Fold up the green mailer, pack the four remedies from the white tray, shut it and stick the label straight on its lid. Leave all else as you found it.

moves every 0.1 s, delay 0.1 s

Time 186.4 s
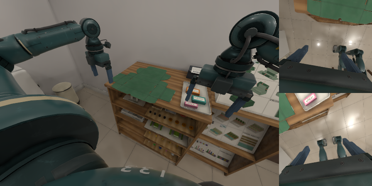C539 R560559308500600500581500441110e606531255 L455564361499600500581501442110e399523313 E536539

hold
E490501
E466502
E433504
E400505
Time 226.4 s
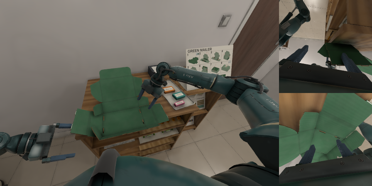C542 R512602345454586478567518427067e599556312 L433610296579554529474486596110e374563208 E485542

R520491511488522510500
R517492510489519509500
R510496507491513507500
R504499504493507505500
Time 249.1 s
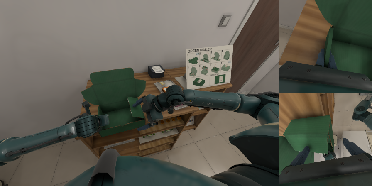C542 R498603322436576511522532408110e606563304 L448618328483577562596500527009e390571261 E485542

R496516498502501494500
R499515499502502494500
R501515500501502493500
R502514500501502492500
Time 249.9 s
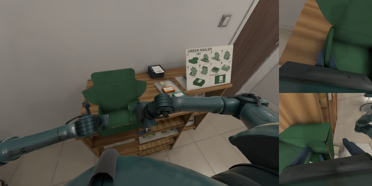C542 R498612322453586520526535410110e598567308 L448618328483577562596500526009e390571261 E485542

R512506508513481484500
R513506510514478483495
R513505513515476484500e495486508
R511504515514476485484
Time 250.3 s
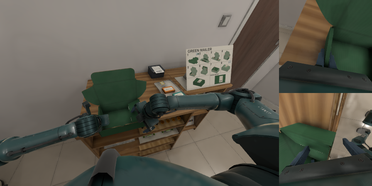C542 R503614325470591528562541433105e594562313 L448618328483577562596500527009e390572262 E485542

R508502519514476486500
R505500521515476487482
R502498524517475487500
R500497527518475487482
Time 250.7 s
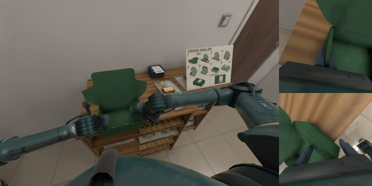C542 R506614334476589539588537471080e593558315 L448618328483577562596500526009e390571262 E485542

R498494526518476487500
R496493524519477486483
R493493518519478485500
R492495512517481485489
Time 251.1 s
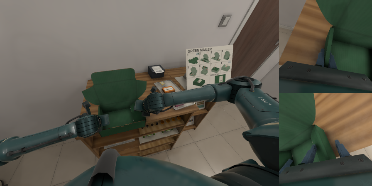C542 R505612343476582552597523508058e591555317 L448618328483577561596500527009e390571262 E485542

R494498506511491489500
R498502501505499493491
R499509496501503496500
R500514493500504497494
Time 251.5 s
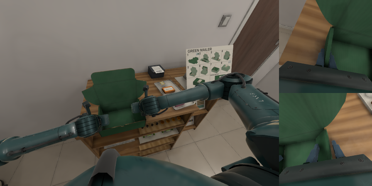C542 R502610346480576562596503527039e586553320 L448618328483577561596500526010e390572262 E485542

R500514494
R502510497500501499489
R503505499
R503502500499500500484
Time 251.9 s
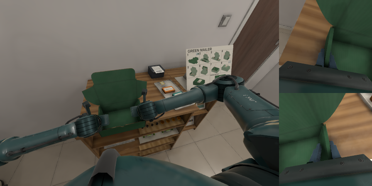C542 R502615344485576563597500524025e583556320 L448618328483577562597500526010e390571261 E485542

R504500500
R504499500499500499490
R503499500500501498490
R502499500500501498491
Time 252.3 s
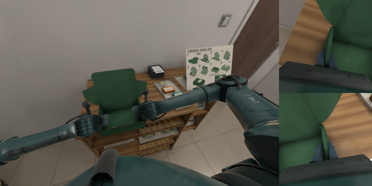C542 R503614344483576562597501524019e585556320 L448618328483577562597500526009e390571261 E485542

R502498501500500499491
R501498501500500499492
R501499500500500499492
R500500500500500498493
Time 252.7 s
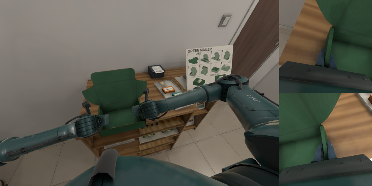C542 R504614344484576562597501524014e585555320 L448618328484577562597500526009e390571261 E485542

R500500500500500499494
R499500500500500499494
R499500499500500500495
R499500501500500500497 L499502501
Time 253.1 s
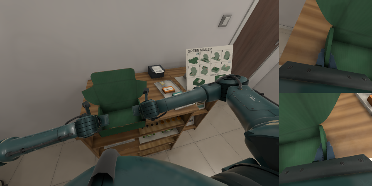C542 R504614344485577562597500524009e585555320 L448618328483577562597500526009e390571261 E485542

R497500508 L497502509
R495501517 L495502518
R494502522 L495502522501501500500
R495502522 L495501523
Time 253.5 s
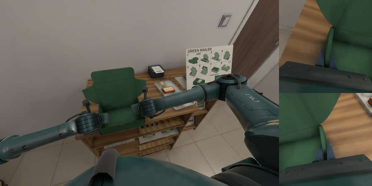C542 R503614349485577562597500523009e583555321 L447618333483577561597500526009e390571263 E485542

R495502523 L496501523e503495507
R495502522 L495501523
R495502522 L495500523
R495503523 L495500523
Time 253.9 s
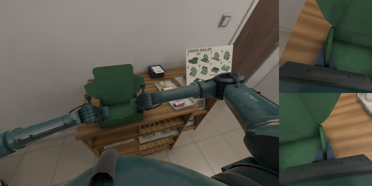C542 R501614357485577562597500523009e582554322 L445618341483577561597501525009e392569266 E485542

R495503523 L495499523
R495504522 L496499523
R495504522 L495499523502501499500
R495505522 L496498523
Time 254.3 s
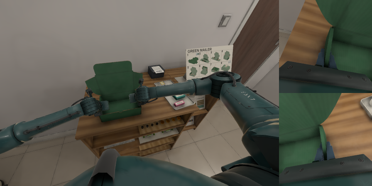C542 R499614367485577562597500523009e579553323 L442618351483577561597501525009e394569269 E485542

R495505522 L496498523502501500500
R495506521 L496498522e505495508
R497509513 L498499514502501499500
R499512505501499500500 L500501505
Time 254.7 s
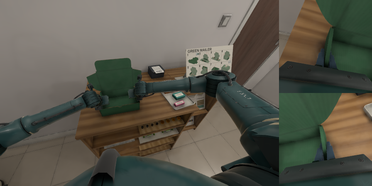C542 R497614377485577562597500523009e574553324 L440617361483578561597501525010e397566273 E485542

R500517500 L501506501
R501522500500499500506 L501512501
R501526499 L502516501
R501528499 L501521501
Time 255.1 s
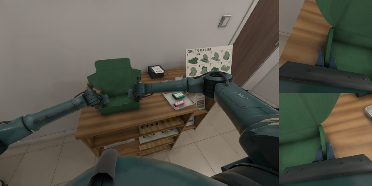C541 R496616378485575564597500523009e574554325 L440618362484577561597501525010e397567274 E485542

R501525499
R501522500498499500514 L501520501500501499515
R501511500499499500506 L501509501500501499506
R501499501500499500521 L500498501501501500519
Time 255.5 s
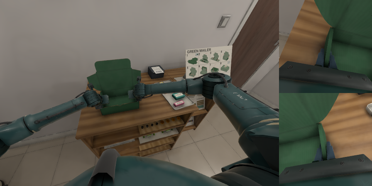C541 R496618378485577563597500523013e573555325 L440619362484577562597500524015e398568274 E485542

R501493501 L499493501
R501488500503499500522 L499489500503500501516
R503477492502500500500 L501478492
R505467485500500500508 L502467484499500500504e489483497
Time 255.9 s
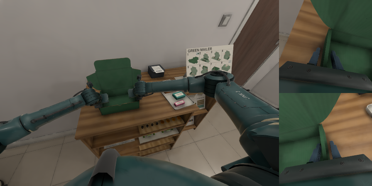C542 R496615377485577562597500524034e574553324 L440615361485577562597500523038e397566272 E485542

R509466480496500499500 L500465478495500499500
R512470478492500498504 L497470475492500499504
R515478477488500497500 L494479474488500498500
R517483477485500496504 L491483474485500497504
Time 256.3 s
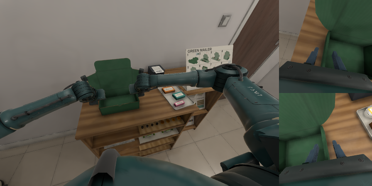C542 R501600367486582556597500524046e582544323 L440601351487582556597500523046e391558270 E485542

R518485478484500496500 L491485474484500496500
R516486479485500496500 L492486475485500497500
R510492487491500497500 L495492485491500498500
L498498494496500499500
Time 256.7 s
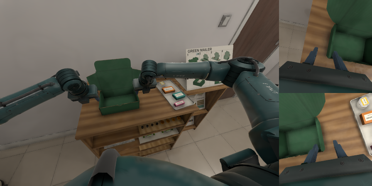C542 R507594359490591539597500524050e586540322 L437595342491591540597500523050e388554268 E485542

R500501499 L499501499
hold
B501500500
B509502498
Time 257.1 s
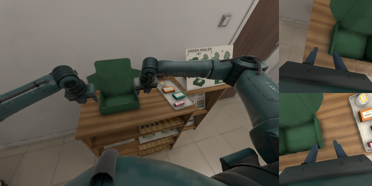C542 R508594358491592537597500524050e586540322 L436594340491593536597500523050e388554268 E485542

B522504494
B532506492
B531506492
B518503495
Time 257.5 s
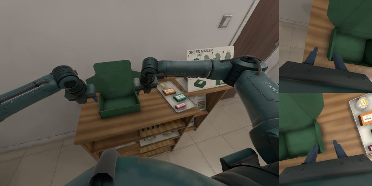C542 R508594358491592537597500524050e586540322 L436594340491593536597500523050e388554268 E485542

hold
hold
hold
hold
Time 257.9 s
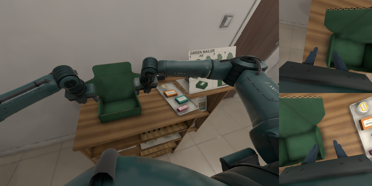C541 R508594358491592537597500524050e586540322 L436594340491593536597500523050e388554268 E485542

hold
hold
R519503509499499500509 L497493496501512499497
R539506518497498499518 L493486491502524497496
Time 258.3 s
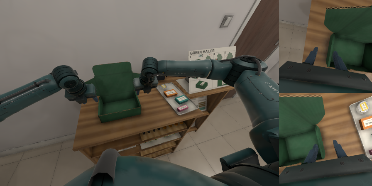C542 R508594358491593537597500524050e586540322 L436594340491593536597500523050e388554268 E485542

R547507520497498499500 L492482489503528497500
R546507520497498499518 L492483489503528497496
R546507521497499499500 L492483489502529497500
R546506521497499499510 L492484489502528497500
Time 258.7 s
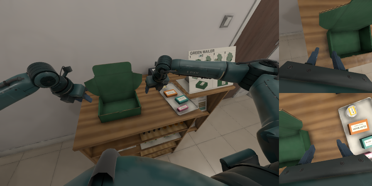C542 R526597366491594533596500527077e598541315 L433588336510591539599496485042e380552258 E485542

R547507521497498499500 L493486491503523497500
R547507521497498499510 L494488495502518498500
R547507521497498499500 L495485502503519497500
R544507520498498499504 L495480509506521495497
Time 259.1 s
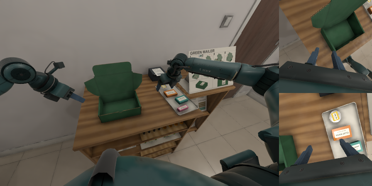C542 R546600375491596528596500530095e606541309 L430582332527590535587493452042e376550251 E485542

R534508516499499499500 L494474516508523494500
R522509512499500499500 L494470522509525493500e506495514
R510511508 L495469524510526492500
R502512504 L495468524510525492500
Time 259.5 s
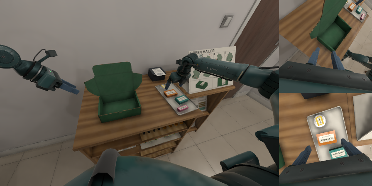C542 R561603382492597525595500531099e609543307 L428571338546583531565492424039e377549254 E485542

R500508502 L494468524510525492500
R500503501500500500500 L494470522510524492500
L497482514507515495500
hold
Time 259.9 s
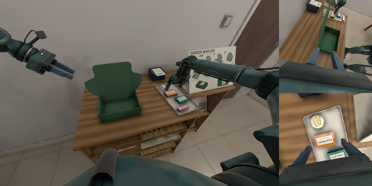C542 R562606383492597525595500531099e608544308 L426557348567572520531498405039e385546267 E485542

L499500500
hold
hold
hold
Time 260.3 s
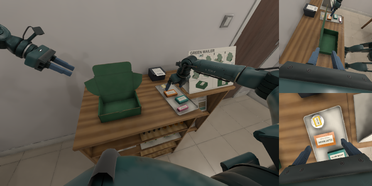C542 R562606383492597524595500532099e608544308 L425556349568571519527500404039e386545269 E485542

R498513500500500500497e497500503 L500500500
R496526502
R496532505
R497530506500500500494
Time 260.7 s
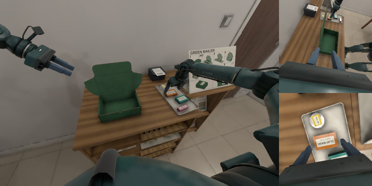C542 R561613384492597524595500531096e606544309 L425555349568571519527500404039e386545269 E485542

R498520504
R499508502
R500502500
hold
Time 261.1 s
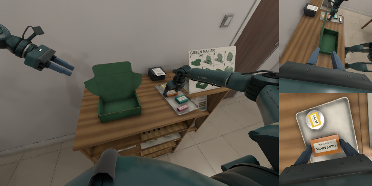C542 R560620385492597524595500532090e603548311 L425555349568571519527500404039e386545269 E485542

R500500500500500500495
hold
R500499500500500500495
hold
R500500500500500500495
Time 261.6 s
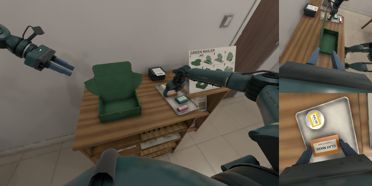C542 R560620385492597524595500531085e604548311 L425555349568571519527500404039e387545269 E485542

R500500500500500500504
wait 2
R500499500
R500494500
R500487500
R500477500
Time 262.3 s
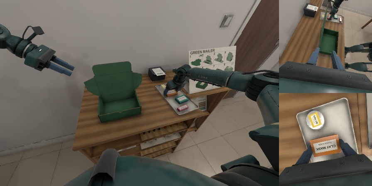C542 R560618385492597524595500532084e604547311 L425555349568571519527500404039e386545269 E485542

R500472500
R500480500
R500493500
hold
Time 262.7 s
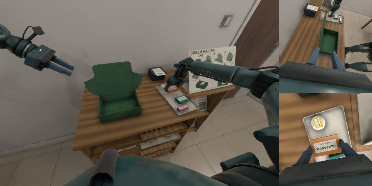C542 R560610385492597524595500532084e605544310 L425555349568571519527500404039e387545269 E485542

hold
R499486499
R498474499
R495477498
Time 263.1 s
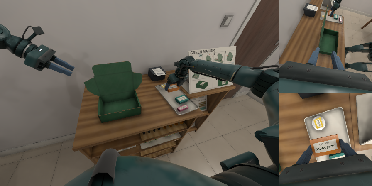C542 R560606385492597525595500532084e605543310 L425555349568571519527500404039e386545269 E485542

R490487496
R478493491
R465495485
R456497480500501500500
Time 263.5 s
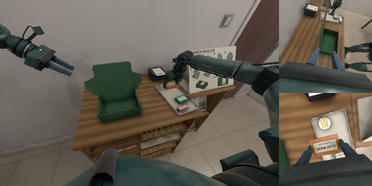C542 R550600381492597524595500532084e604541311 L425555349568571519527500404039e386545269 E485542

R454498479
R453498479
R454498480e480495513
R453498480e476497514
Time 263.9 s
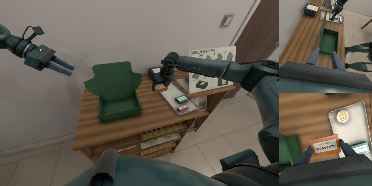C542 R531599372492597525595500530084e596540316 L425555349568571519527500404039e386545269 E485542

R452498479500501500500e474498514
R453499478
R453498479
R453498480500501501500
